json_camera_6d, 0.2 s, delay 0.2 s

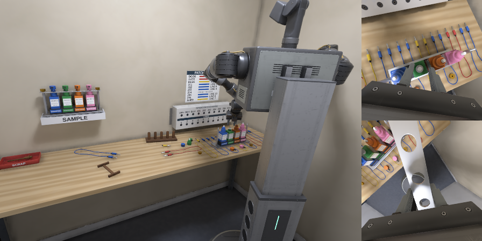R 669 -74 1318, -5 94 33, 100 4 5, 43. L 392 26 1514, -1 66 76, 100 7 -4, 38. Base. Camera 1477, 5 -94 -33
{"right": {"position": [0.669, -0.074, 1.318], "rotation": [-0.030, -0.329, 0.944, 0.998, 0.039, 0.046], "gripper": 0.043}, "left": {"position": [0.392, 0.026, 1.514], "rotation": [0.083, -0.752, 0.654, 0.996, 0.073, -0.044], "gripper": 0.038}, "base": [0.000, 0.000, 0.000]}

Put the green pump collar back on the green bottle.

{"right": {"position": [0.669, -0.075, 1.317], "rotation": [-0.030, -0.330, 0.944, 0.998, 0.038, 0.045], "gripper": 0.033}, "left": {"position": [0.393, 0.012, 1.509], "rotation": [0.209, -0.740, 0.640, 0.976, 0.119, -0.182], "gripper": 0.038}, "base": [0.000, 0.000, 0.000]}
